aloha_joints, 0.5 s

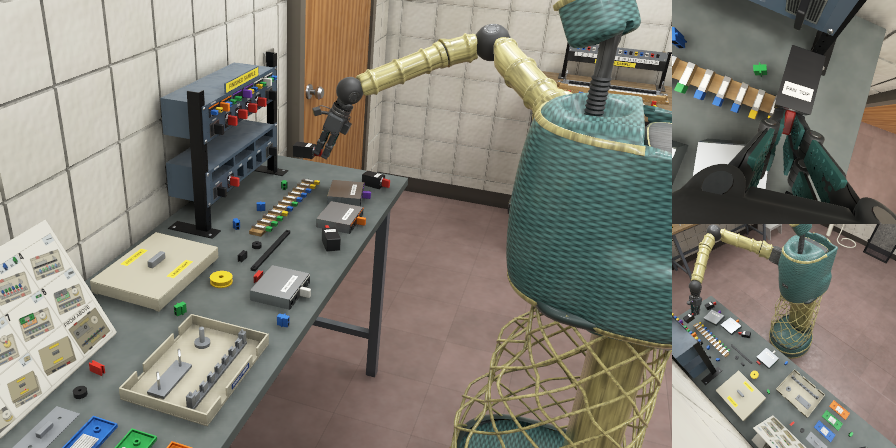R joints 120 51 47 97 -87 -53 38, 859 -363 1008, 36 3 -93, 7 -100 0, 11. Torso joints 671. Base. Camera 83 1638 1851, 30 -83 -46, -93 -36 4
[2.097, 0.887, 0.829, 1.687, -1.511, -0.926, 0.668, 0.10, 0.671, 0.000, 0.000, 0.000]

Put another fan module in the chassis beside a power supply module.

[2.040, 0.696, 0.863, 1.592, -1.492, -0.917, 0.817, 0.00, 0.670, 0.000, 0.000, 0.000]
